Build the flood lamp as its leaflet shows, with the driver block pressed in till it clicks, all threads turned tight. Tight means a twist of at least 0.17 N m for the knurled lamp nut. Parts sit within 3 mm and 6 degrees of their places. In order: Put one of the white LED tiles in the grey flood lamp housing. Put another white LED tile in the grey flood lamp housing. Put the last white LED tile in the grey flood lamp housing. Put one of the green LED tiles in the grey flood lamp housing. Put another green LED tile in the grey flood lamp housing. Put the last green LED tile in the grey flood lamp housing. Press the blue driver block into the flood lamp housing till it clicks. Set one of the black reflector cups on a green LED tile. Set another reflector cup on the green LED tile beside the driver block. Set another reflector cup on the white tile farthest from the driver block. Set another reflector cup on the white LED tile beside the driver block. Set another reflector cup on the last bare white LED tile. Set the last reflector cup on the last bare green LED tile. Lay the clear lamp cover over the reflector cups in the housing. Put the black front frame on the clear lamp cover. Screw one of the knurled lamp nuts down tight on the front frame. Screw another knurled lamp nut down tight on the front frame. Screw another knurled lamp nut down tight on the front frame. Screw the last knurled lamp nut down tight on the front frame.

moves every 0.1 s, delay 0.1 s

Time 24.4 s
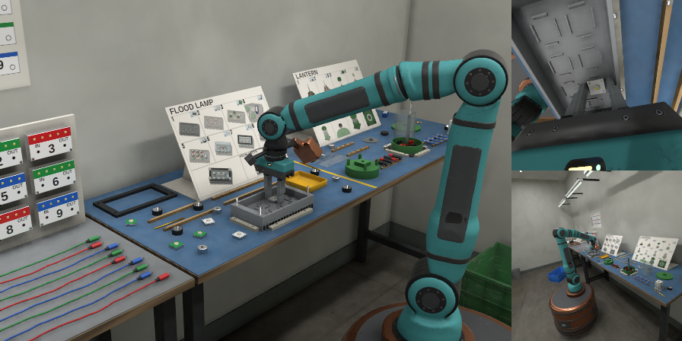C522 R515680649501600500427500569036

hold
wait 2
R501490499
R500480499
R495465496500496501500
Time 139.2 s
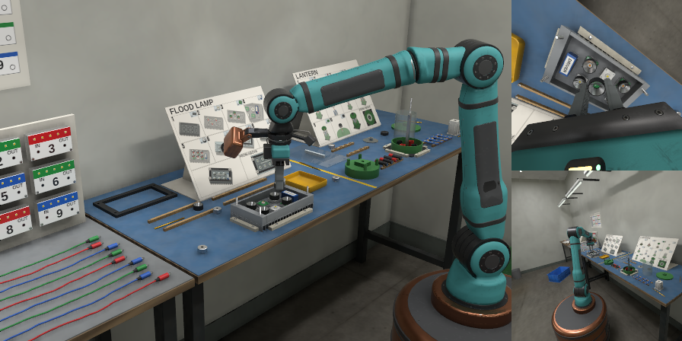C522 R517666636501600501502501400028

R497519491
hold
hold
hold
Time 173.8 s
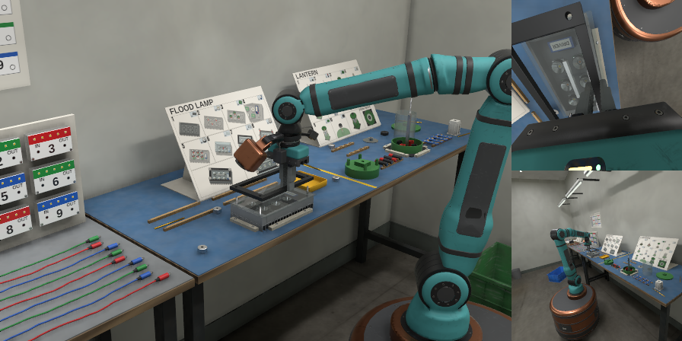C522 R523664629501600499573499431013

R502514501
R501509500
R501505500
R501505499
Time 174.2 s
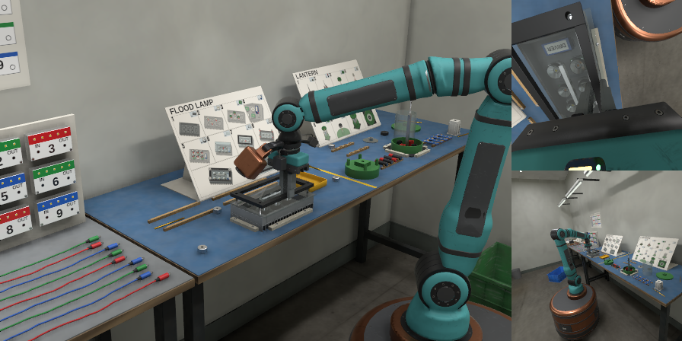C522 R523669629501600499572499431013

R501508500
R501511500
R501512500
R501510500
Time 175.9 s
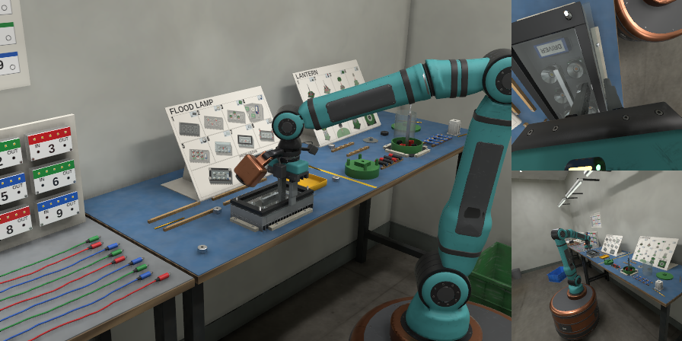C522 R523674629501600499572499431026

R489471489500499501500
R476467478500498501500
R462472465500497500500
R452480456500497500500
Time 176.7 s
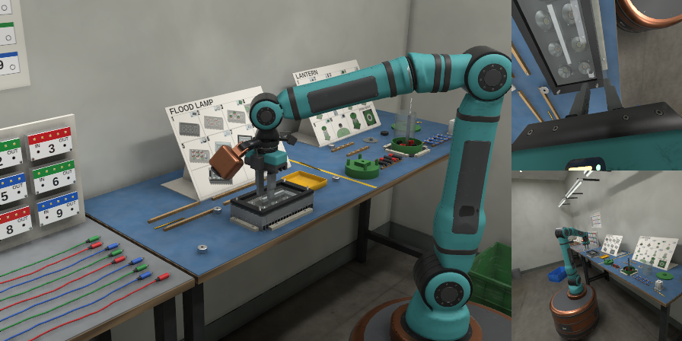C522 R505663613500600500575500434026

R443500447499496501500
R443500447499496501500
R444503448499496501500
R445507449500496501500
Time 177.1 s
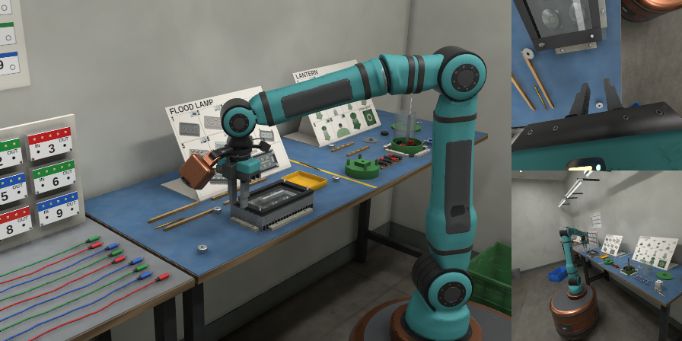C522 R488662597500600500578500437026

R450517454
R457525460500497500500
R471530473
R485528485
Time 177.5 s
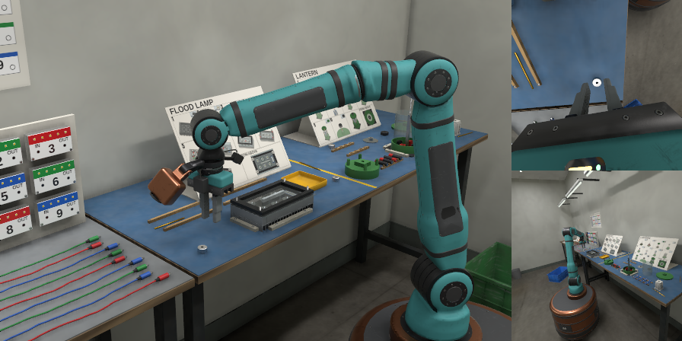C522 R471666583500600501580500440026

R495519494
R500509499499500501500
hold
R501500500
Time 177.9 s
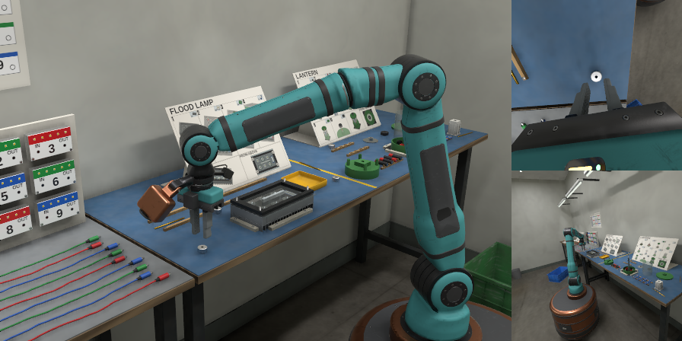C522 R467674579500600500581500441026

hold
hold
R501506500500500500511
R502514501
R502523501
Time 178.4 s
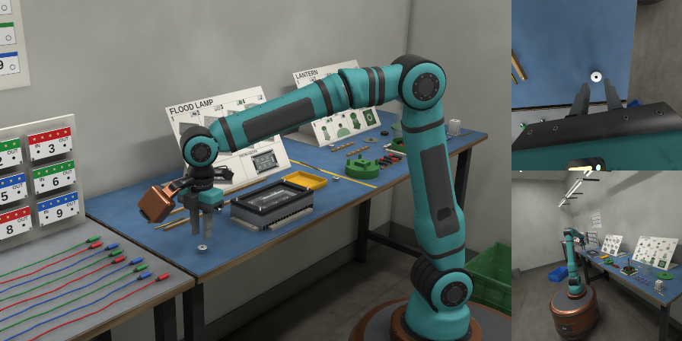C522 R467674579500600500580500441036

R501527501
R501525501
R501521501
hold
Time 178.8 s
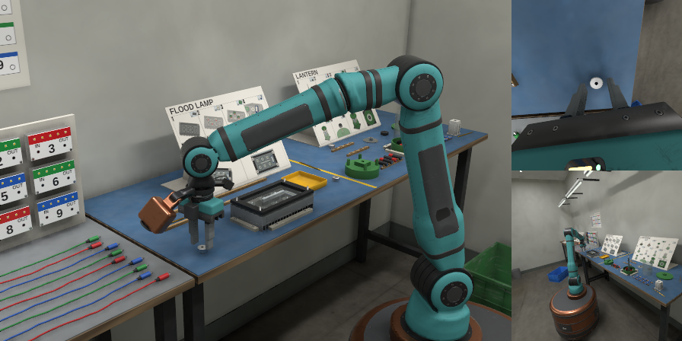C522 R467682579500600500580500441037

R501505500500500501500
hold
hold
R502499500
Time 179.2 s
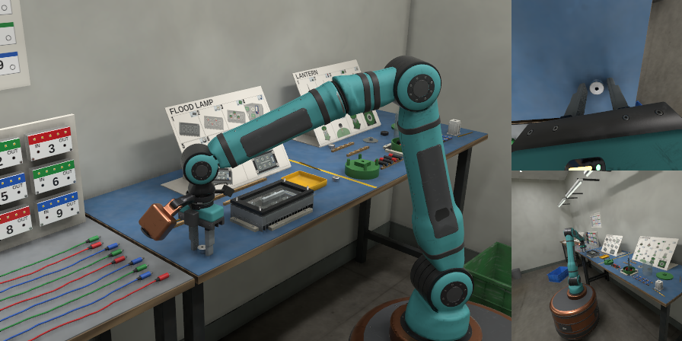C522 R467686579500600500580500441037

hold
R502499500500500500463
hold
hold
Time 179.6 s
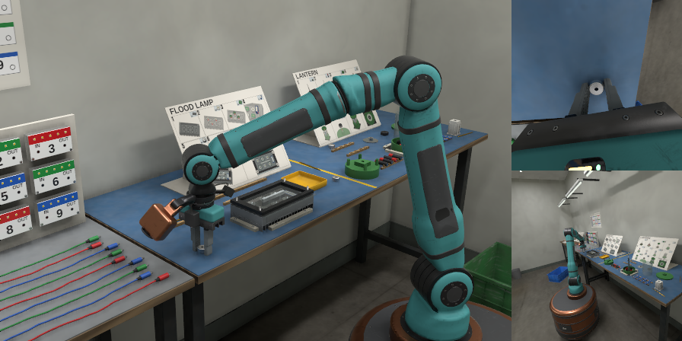C522 R468686579500600500580500441023

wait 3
R501490500
R501479500
R502462501500498500500
R505450504500494500500
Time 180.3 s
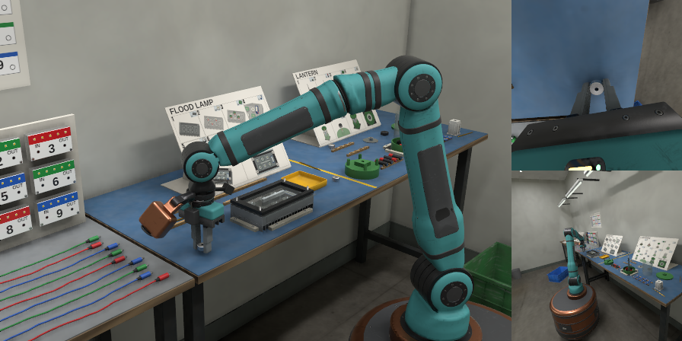C522 R468683579500600500581500441023

R514444512500481500500
R524445521500466500500
R533454529500453500500
R538465534500445500500
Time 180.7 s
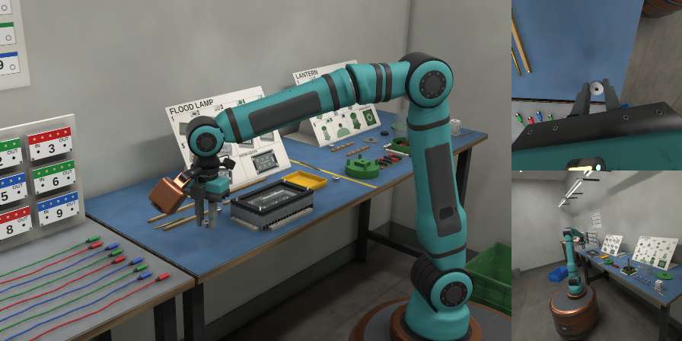C522 R471667583500600500591500459023

R540476535500441499500
R541482536500439499500
R542487537501439499500
R542490537501439500500
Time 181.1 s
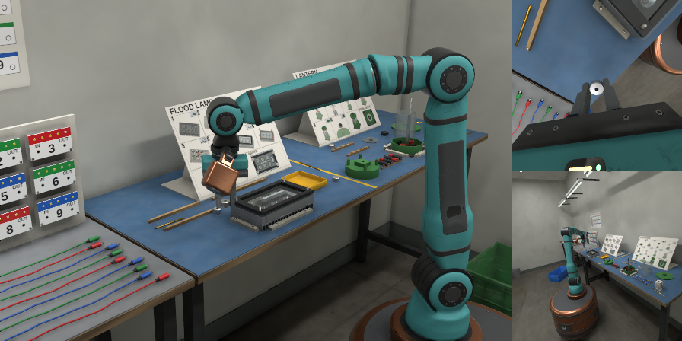C522 R483659594500600499598500520023

R542492538501439500500
R541494537500440500500
R539497535501443499500
R535501531501449499500
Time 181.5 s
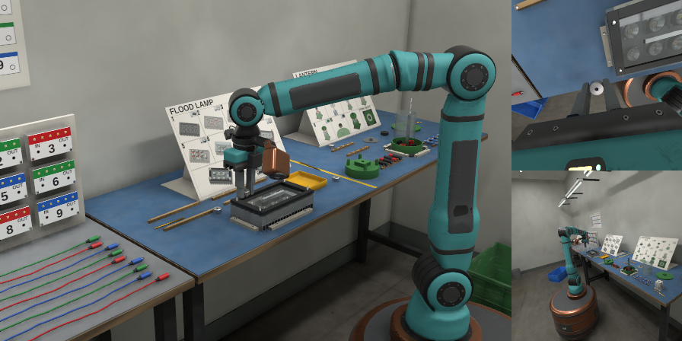C522 R496657605499600499566501575023

R527506523501461499500
R518510516501475500500
R510509508501487500500
hold
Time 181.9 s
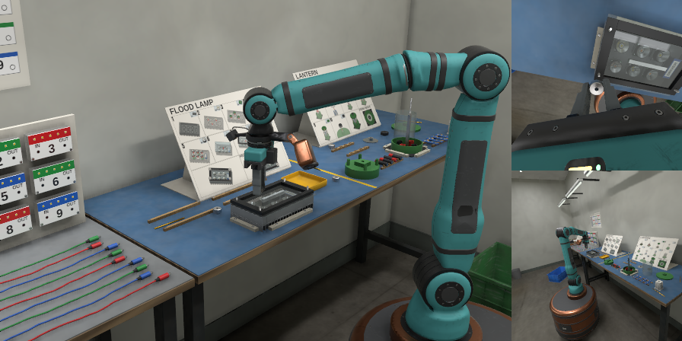C522 R504659612500600500530500595023

R503501501500498500500
hold
hold
hold
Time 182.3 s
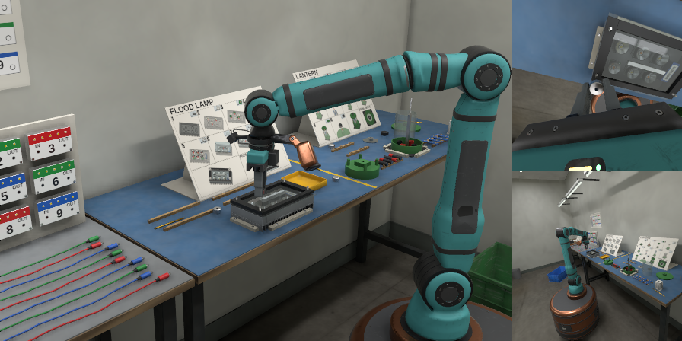C522 R504660613500600500527500596023

R501507500500498500500
R501514501500496500500
R501521501500495500500
R501523501500495500500
R501519500
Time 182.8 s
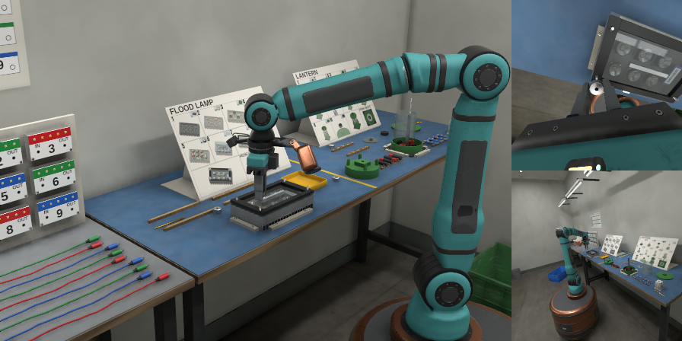C522 R504663613500600500524500597023

R501515500
R501511500
R501508500
R501505500
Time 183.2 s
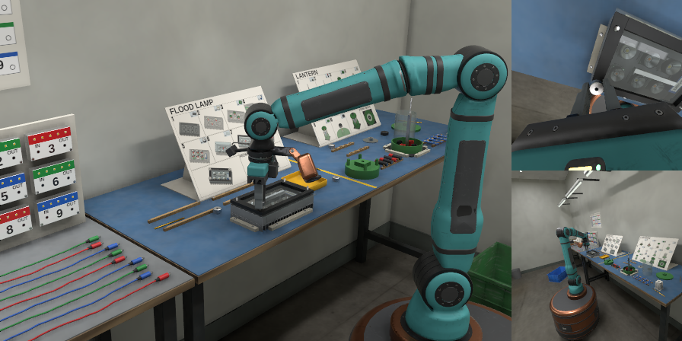C522 R504669613500600500521500598023

hold
hold
hold
R501500500500523500500
R501500500500545500500
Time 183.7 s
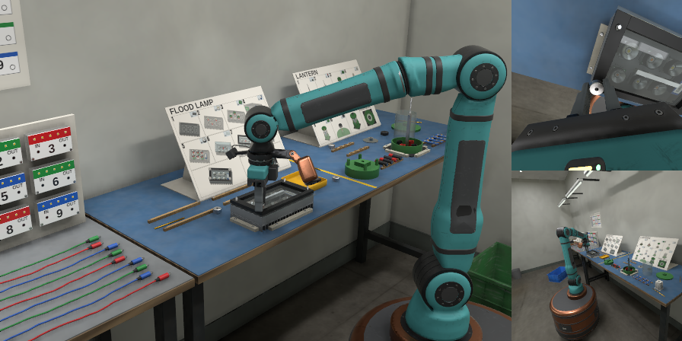C522 R504671613500600500521500598023

R501500500500565500500
R501500500500573500500
R501500501500576500500
R501500501500577500500
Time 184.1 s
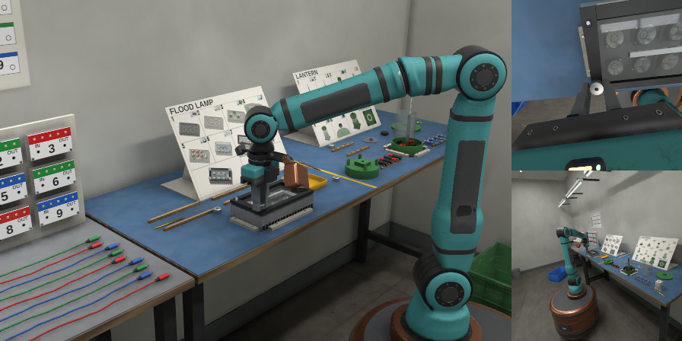C522 R504671613500600500568500573023

R501500501500578500500
R501500501501578500500
R502500501501578500500
R502500501501577500500
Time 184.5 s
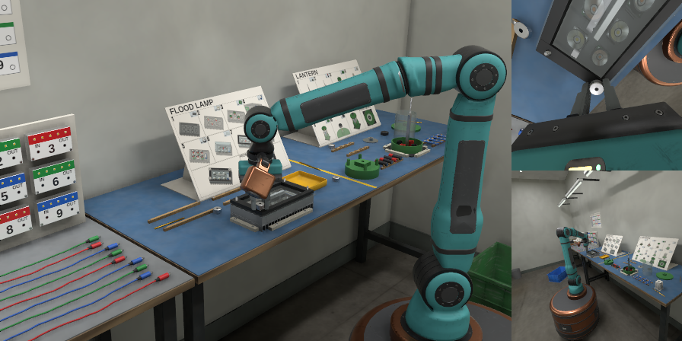C522 R504671613500600500600500500023

R502500501501577500500
R502500501501577500500
R502500501501577500500
R502500501501577500500
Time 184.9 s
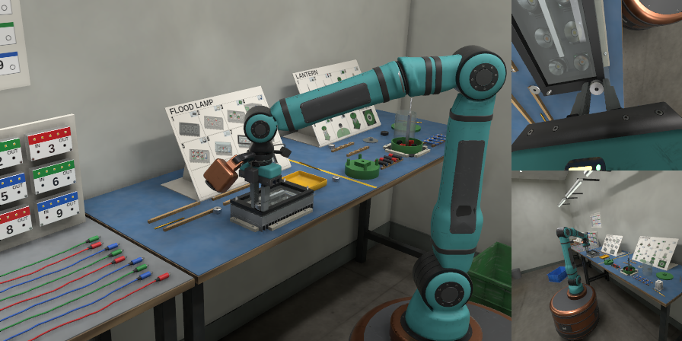C522 R504671613500600500568499427023

R502500501501577500500
R502500501501577500500
R503500501501578500500
R503500500500578500500
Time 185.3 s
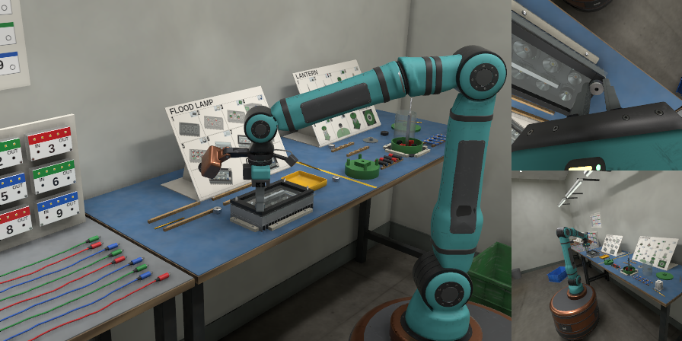C522 R504671613500600500494500400023

R503500500500578500500
R503500500500577499500
R502500500500577499500
R502500500500577499500
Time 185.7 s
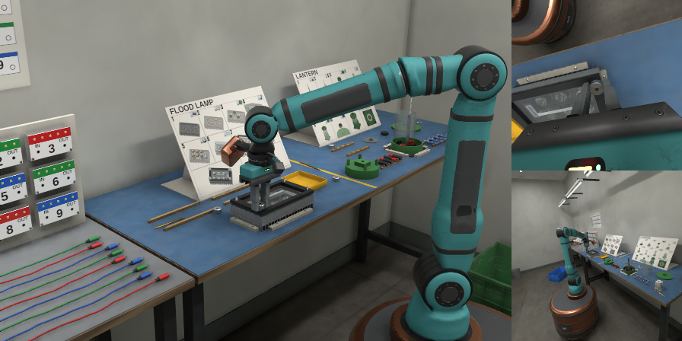C522 R504671613499600500423499437023

R502500500500577499500
R502500500500577499500
R502500500500577499500
R502500500500577500500
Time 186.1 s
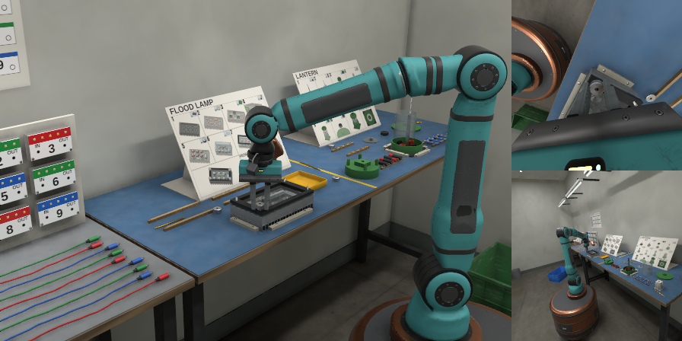C522 R504671613500600500401500513023

R502500500500577500500
R502500500500577500500
R502500500499567500500
R502500500499545500500
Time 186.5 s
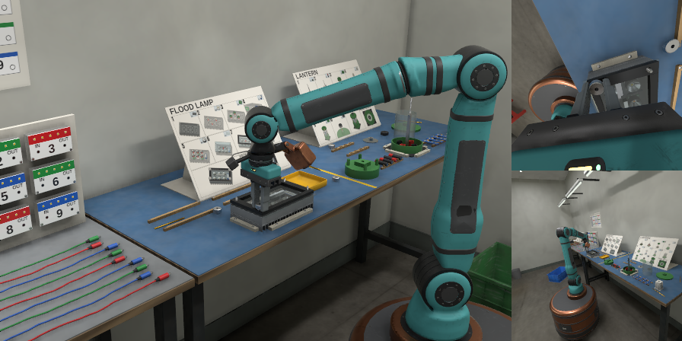C522 R504671613500600501442499581023

R501500500499524500500
hold
hold
hold
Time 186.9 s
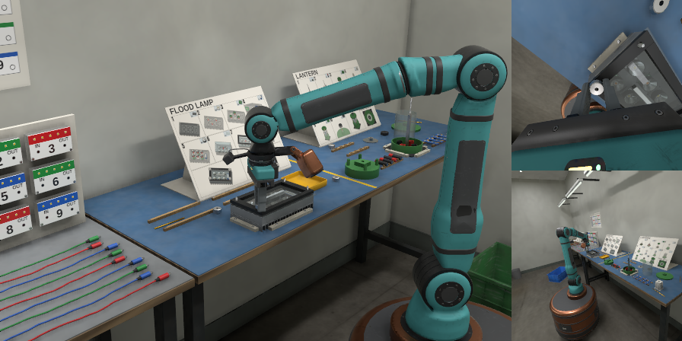C522 R504671613500600500478500597023

hold
R501500500500477500511
R501499500500454500500
R501499500500434500500
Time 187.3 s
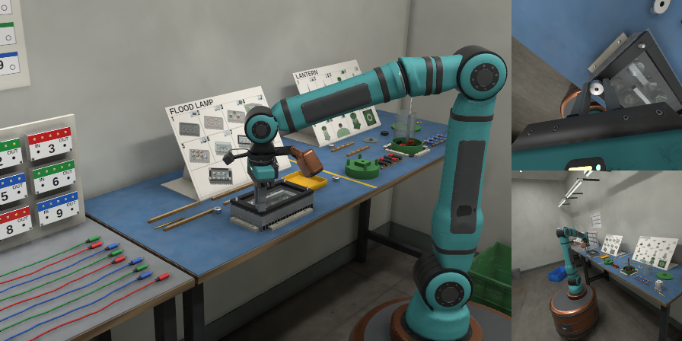C522 R504671613500600500470500596023

R501499500500426500500
R501499500500424500500
R502499500500423500500
R502499500500423500500
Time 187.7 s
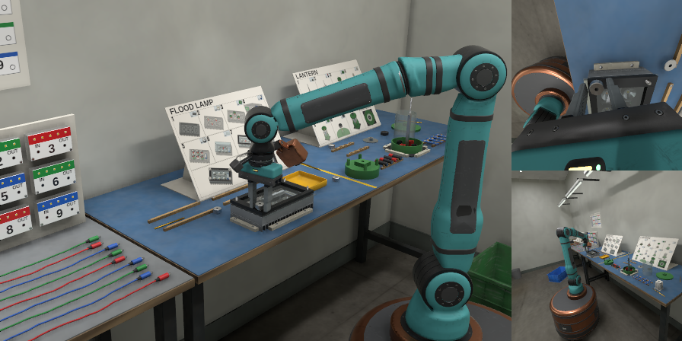C522 R504671613500600500412500548034

R502498500500423500500
R501498500500423500500
R501498500500423501500
R501499500500423501500
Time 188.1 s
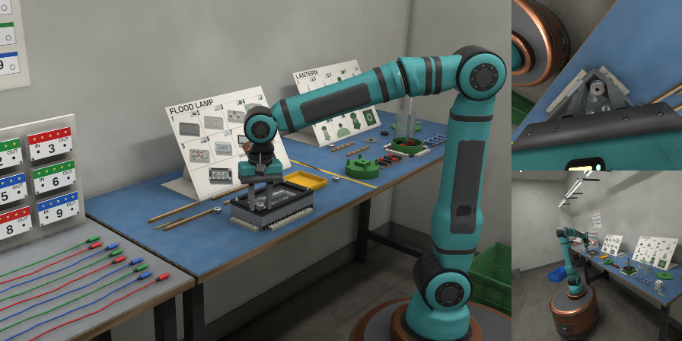C522 R504671613501600500405501469034

R501499500500424501500
R501499500500424500500
R501499500500424500500
R501499500499423500500
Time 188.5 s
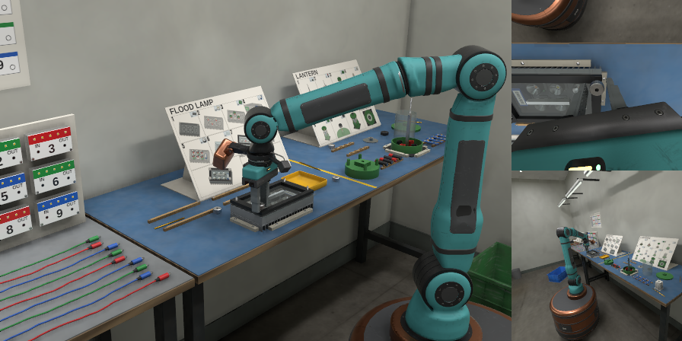C522 R504671613501600500458501409034

R502498500499423500500
R502498500499423500500
R502498500499423501500
R501499500499424500500
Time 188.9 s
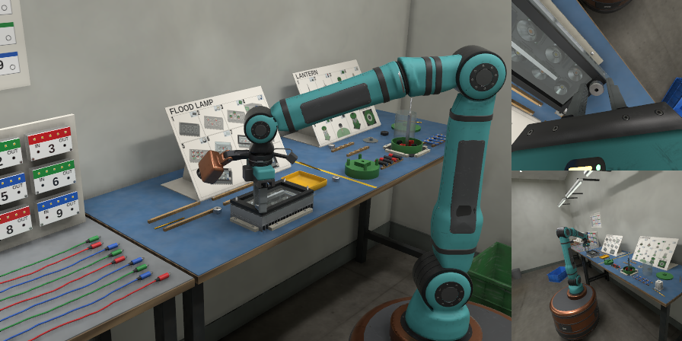C522 R504671613501600500538500407034

R501499501499424500500
R501499501500424500500
R501499500500423500500
R501499500500423500500
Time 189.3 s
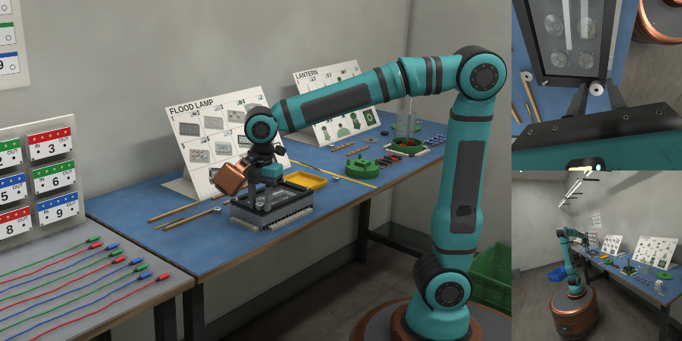C522 R504671613500600500593500464034

R501499500500423500500
R501499500499423499500
R501499500500424499500
R501498500500424499500
